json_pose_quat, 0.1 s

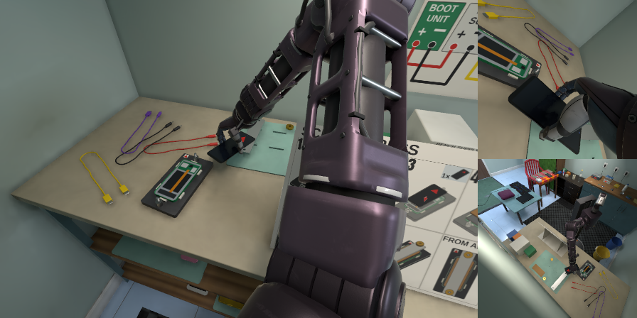R 422 -452 938, -5 -5 -100, 99 -12 -5, 65, tips 12 0 105, 20 78 105, 6 78 105, -9 35 47, -18 36 42. Base. Head -53 44. Camera 100 -67 1364, 43 -57 -70, -80 -60 0
{"arm": {"position": [0.422, -0.452, 0.938], "rotation": [0.000, -0.747, -0.664, 0.034], "gripper": 0.065, "thumb": [0.012, 0.000, 0.105], "index": [0.020, 0.078, 0.105], "middle": [0.006, 0.078, 0.105], "ring": [-0.009, 0.035, 0.047], "little": [-0.018, 0.036, 0.042]}, "base": [0.000, 0.000, 0.000], "head": [-0.922, 0.768]}

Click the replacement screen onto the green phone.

{"arm": {"position": [0.447, -0.399, 0.934], "rotation": [-0.007, -0.706, -0.708, 0.021], "gripper": 0.051, "thumb": [0.013, 0.009, 0.105], "index": [0.020, 0.072, 0.106], "middle": [0.005, 0.073, 0.105]}}
